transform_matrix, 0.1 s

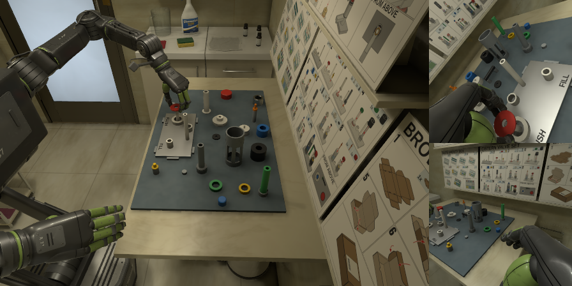R 439 -218 181, -8 64 -76, 94 30 16, 96, tips 15 -12 123, 21 106 124, 4 106 125, -13 107 122, -28 104 102. L 490 320 95, 0 0 -100, -90 43 0, 35, tips 15 -20 124, 23 -70 125, 7 -70 125, -10 -43 56, -22 -42 51. Base. Camera 729 -505 674, -9 74 -67, 99 12 0
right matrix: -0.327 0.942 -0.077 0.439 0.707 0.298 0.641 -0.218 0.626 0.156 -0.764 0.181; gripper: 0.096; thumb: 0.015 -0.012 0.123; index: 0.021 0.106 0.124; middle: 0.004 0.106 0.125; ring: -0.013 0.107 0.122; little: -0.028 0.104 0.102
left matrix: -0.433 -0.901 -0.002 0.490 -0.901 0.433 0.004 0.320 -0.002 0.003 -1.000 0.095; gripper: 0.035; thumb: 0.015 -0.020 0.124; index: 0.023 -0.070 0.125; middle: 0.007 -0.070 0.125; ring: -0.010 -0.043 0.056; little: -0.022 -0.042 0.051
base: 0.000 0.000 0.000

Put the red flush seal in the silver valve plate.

right matrix: -0.327 0.942 -0.077 0.440 0.708 0.298 0.641 -0.218 0.626 0.156 -0.764 0.181
left matrix: -0.433 -0.901 -0.003 0.491 -0.901 0.433 -0.009 0.320 0.009 -0.001 -1.000 0.093; gripper: 0.021; thumb: 0.016 -0.031 0.122; index: 0.023 -0.064 0.124; middle: 0.006 -0.065 0.123; ring: -0.010 -0.042 0.056; little: -0.022 -0.041 0.051
